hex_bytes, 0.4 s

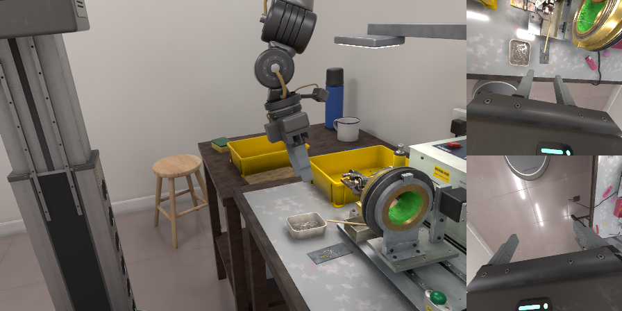R -285 -76 328, 0 100 0, 97 0 23, 110. L 111 300 634, 22 96 -17, 14 -20 -97, 41. Camera 478, -3 37 93, 100 9 0

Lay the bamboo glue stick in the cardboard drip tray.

done
